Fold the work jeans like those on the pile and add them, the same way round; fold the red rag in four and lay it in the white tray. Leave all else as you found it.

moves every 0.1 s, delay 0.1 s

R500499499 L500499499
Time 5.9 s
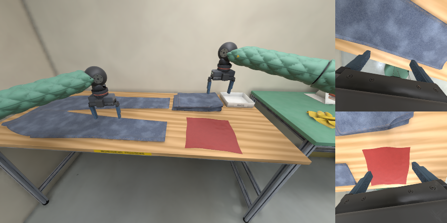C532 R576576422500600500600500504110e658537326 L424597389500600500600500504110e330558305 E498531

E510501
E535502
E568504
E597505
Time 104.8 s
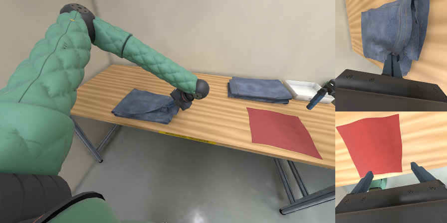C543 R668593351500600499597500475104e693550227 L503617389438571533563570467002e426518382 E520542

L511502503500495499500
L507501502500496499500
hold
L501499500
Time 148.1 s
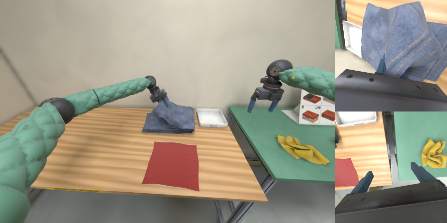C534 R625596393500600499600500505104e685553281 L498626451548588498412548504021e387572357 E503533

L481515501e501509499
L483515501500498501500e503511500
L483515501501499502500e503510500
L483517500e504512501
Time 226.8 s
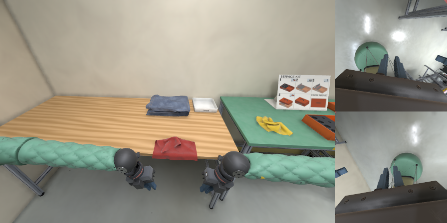C534 R542654321462593502592538494013e682583286 L484655325541591499591459492017e338584318 E503533

L489513508507504506500
L487514511508505507503
L485516513510506509500
L483517515511507510500
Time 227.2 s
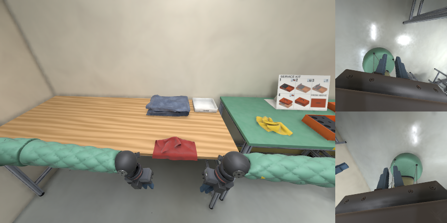C534 R542654321462593502592538494013e682583286 L480661329532594506594469483023e339585318 E503533

L482517516512508511500
L481517518513508512505e505499507
L481517519514508513500e507499509
L482514520515508512503
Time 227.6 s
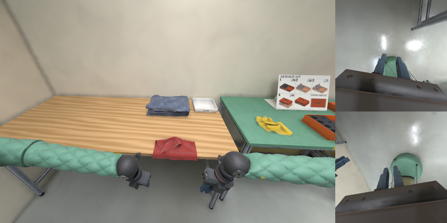C534 R542654321462593502592538494013e682583286 L471670337517596522594491467028e341585321 E503533

L483512520515509512500
L484511520514509512500
L485510521514508513500
L487508521514508513505e510502511
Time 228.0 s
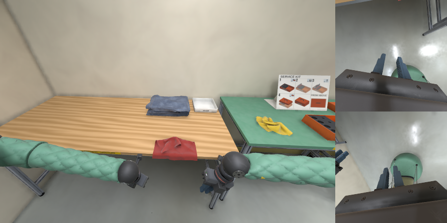C534 R542654321462593502592538494013e682583286 L465675346505592540589515456031e342587322 E503533

L490505520514508513500e513500514
L492502519514508512503
L494501518514508512500
L495501517514509512500
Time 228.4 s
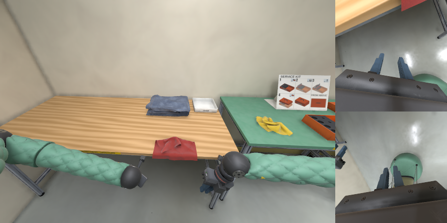C534 R542654321462593502592538494013e682583286 L461677353496584555580536451039e346587326 E503533

L497499517514509512500
L497498516514508513505e515502514
L497497514514508512500e516500514
L499496512514508512503
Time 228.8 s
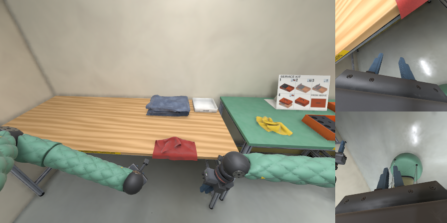C534 R542654321462593502592538494013e682583286 L460677361490570571565558452044e350588330 E503533

L501495510514509512500
L505494509514509512500e515508510
L507493509514508512500e513513507
L510492508514508512500e509522500
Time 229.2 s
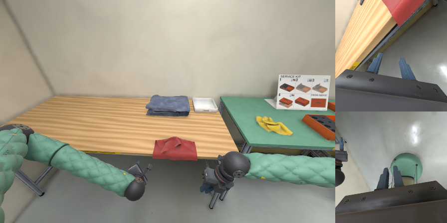C534 R542654321462593502592538494013e682583286 L461675365489553584548577458047e356588335 E503533

L512491506514509512500e505528494
L512492503514509512503e503531490
L513492502514508512500e505527493
R499498499 L514492500514508512500e507523495
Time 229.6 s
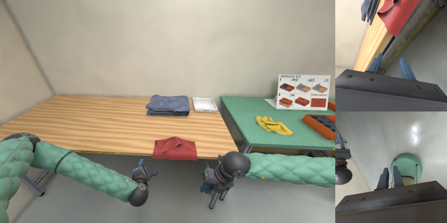C534 R542654321462593502592538494013e682583286 L466672368493534594529591470047e358598333 E503533

L515492499513508511500e507520496
L516493497512508510500e505520495
L515493497511507509500e505518495
L514494496510506508500e507513499
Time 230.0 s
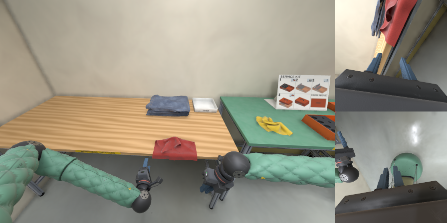C534 R542654321462593502592538494013e682583286 L473669367500514599510598486050e361609330 E503533

L512494497508505506500e507508501
L510496497506504505500e505508500
L508496497505503504500e502509497
L505497497504502503500e500509496
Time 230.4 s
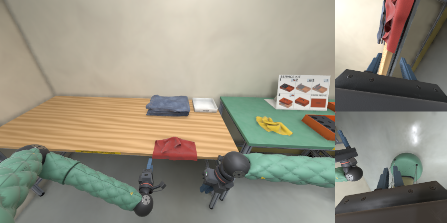C534 R542654321462592502592538494013e682583286 L478668367505506600502600494050e362612330 E503533

Le500505497
L500499499
hold
hold
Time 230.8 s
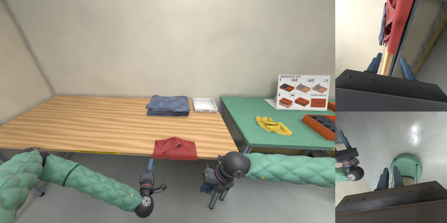C534 R542654321462593502592538494013e682583286 L479668366506503600500600497050e362615329 E503533

hold
R498499499
R496499498499501502500
R492499497498503503500
R489498496496504505500
